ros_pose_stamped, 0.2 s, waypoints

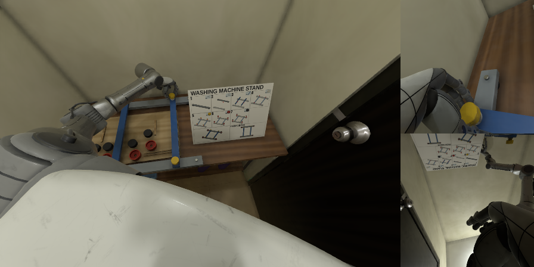R 80 -290 192, 44 -35 82, 52 85 9, 104, tips 9 -10 133, 25 112 135, 7 113 135, -11 113 131. L 672 452 84, -2 0 -100, -94 35 2, 38, tips 14 -24 134, 26 -78 136, 6 -77 135, -11 -45 61. Base. Camera 114 28 718, 49 20 -85, 38 -93 0
right_pose: {position: {x: 0.0797, y: -0.2900, z: 0.1923}, orientation: {x: 0.119, y: 0.272, z: -0.244, w: 0.923}}
right_gripper: {position: 0.1037}
right_thumb: {thumb_x: 0.0087, thumb_y: -0.0101, thumb_z: 0.1330}
right_index: {index_x: 0.0249, index_y: 0.1124, index_z: 0.1349}
right_middle: {middle_x: 0.0065, middle_y: 0.1128, middle_z: 0.1353}
right_ring: {ring_x: -0.0114, ring_y: 0.1132, ring_z: 0.1313}
left_pose: {position: {x: 0.6722, y: 0.4517, z: 0.0842}, orientation: {x: 0.572, y: -0.820, z: -0.006, w: 0.007}}
left_gripper: {position: 0.0378}
left_thumb: {thumb_x: 0.0142, thumb_y: -0.0237, thumb_z: 0.1339}
left_index: {index_x: 0.0262, index_y: -0.0779, index_z: 0.1359}
left_middle: {middle_x: 0.0063, middle_y: -0.0775, middle_z: 0.1355}
left_ring: {ring_x: -0.0106, ring_y: -0.0447, ring_z: 0.0614}
base: {forward: 0.0000, left: 0.0000, turn_left: 0.000}

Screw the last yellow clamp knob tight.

right_pose: {position: {x: 0.0801, y: -0.2900, z: 0.1922}, orientation: {x: 0.119, y: 0.272, z: -0.244, w: 0.923}}
right_thumb: {thumb_x: 0.0088, thumb_y: -0.0099, thumb_z: 0.1331}
right_index: {index_x: 0.0249, index_y: 0.1122, index_z: 0.1349}
right_middle: {middle_x: 0.0065, middle_y: 0.1127, middle_z: 0.1354}
right_ring: {ring_x: -0.0114, ring_y: 0.1130, ring_z: 0.1314}
left_pose: {position: {x: 0.6733, y: 0.4503, z: 0.0839}, orientation: {x: 0.758, y: -0.652, z: -0.002, w: 0.001}}
left_gripper: {position: 0.0404}
left_thumb: {thumb_x: 0.0144, thumb_y: -0.0228, thumb_z: 0.1336}
left_index: {index_x: 0.0262, index_y: -0.0791, index_z: 0.1354}
left_middle: {middle_x: 0.0063, middle_y: -0.0787, middle_z: 0.1349}
left_ring: {ring_x: -0.0106, ring_y: -0.0447, ring_z: 0.0625}
